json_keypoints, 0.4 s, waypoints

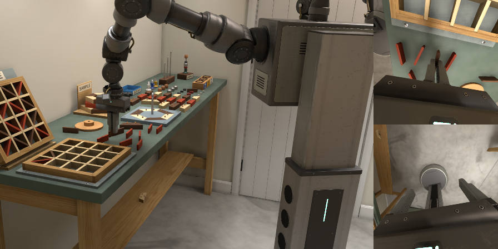R 367 -120 303, 0 0 -100, 0 -100 0, 110. L 156 670 58, 0 1 -100, 48 88 0, 6. Base. Camera -1171 665 505, 93 -18 -30, -18 -98 5
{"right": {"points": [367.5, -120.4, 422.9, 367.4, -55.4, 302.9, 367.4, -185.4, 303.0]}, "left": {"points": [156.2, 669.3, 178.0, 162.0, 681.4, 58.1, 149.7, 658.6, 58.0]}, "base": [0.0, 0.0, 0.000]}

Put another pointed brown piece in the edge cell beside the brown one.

{"right": {"points": [367.3, -120.6, 423.0, 367.2, -55.6, 303.0, 367.2, -185.6, 303.0]}, "left": {"points": [95.7, 762.2, 198.2, 101.3, 773.9, 78.5, 84.9, 762.4, 78.3]}}
